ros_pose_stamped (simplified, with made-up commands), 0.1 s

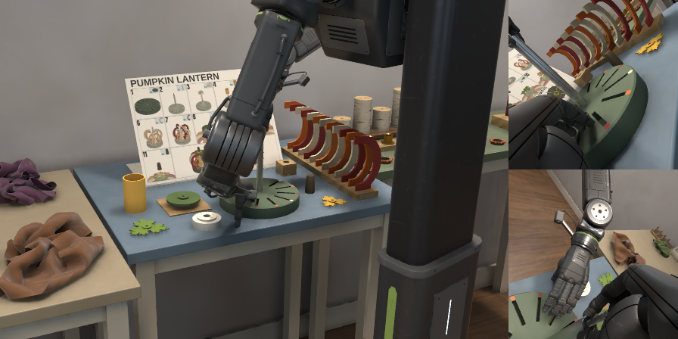R 406 -4 981, -2 0 -100, -17 99 0, 4, tips 11 28 105, 15 51 106, 5 37 61, -8 35 53, -19 34 47. L 349 92 826, 15 -26 -95, -48 83 -30, 81, tips 13 11 103, 17 -84 105, 3 -89 105, -11 -90 102, -24 -88 86. Base. Camera -771 1034 1472, 71 -61 -35, -65 -76 1
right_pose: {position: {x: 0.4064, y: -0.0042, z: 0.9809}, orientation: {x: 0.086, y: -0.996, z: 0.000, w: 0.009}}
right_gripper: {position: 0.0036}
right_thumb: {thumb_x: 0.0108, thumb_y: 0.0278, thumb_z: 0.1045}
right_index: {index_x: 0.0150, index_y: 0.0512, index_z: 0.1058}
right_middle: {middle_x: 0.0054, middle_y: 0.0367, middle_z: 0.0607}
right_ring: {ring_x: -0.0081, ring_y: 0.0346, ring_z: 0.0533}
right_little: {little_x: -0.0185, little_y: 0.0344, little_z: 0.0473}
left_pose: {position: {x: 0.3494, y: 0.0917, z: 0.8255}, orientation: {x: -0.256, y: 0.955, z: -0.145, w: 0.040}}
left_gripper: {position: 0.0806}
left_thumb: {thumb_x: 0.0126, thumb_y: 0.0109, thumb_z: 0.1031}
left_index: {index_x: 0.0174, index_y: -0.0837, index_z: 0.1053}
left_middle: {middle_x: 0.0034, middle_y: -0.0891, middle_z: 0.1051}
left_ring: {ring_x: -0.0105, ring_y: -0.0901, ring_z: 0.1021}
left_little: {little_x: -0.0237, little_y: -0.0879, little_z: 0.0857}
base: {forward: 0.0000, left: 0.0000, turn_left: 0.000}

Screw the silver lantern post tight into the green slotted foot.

right_pose: {position: {x: 0.4070, y: -0.0045, z: 0.9805}, orientation: {x: 0.086, y: -0.996, z: 0.000, w: 0.009}}
right_gripper: {position: 0.0000}
right_thumb: {thumb_x: 0.0137, thumb_y: 0.0268, thumb_z: 0.1045}
right_index: {index_x: 0.0130, index_y: 0.0522, index_z: 0.1058}
right_ring: {ring_x: -0.0081, ring_y: 0.0346, ring_z: 0.0535}
right_little: {little_x: -0.0184, little_y: 0.0343, little_z: 0.0465}
left_pose: {position: {x: 0.3481, y: 0.0927, z: 0.8164}, orientation: {x: -0.256, y: 0.957, z: -0.130, w: 0.032}}
left_gripper: {position: 0.0698}
left_thumb: {thumb_x: 0.0128, thumb_y: 0.0101, thumb_z: 0.1037}
left_index: {index_x: 0.0182, index_y: -0.0752, index_z: 0.1074}
left_middle: {middle_x: 0.0033, middle_y: -0.0818, middle_z: 0.1066}
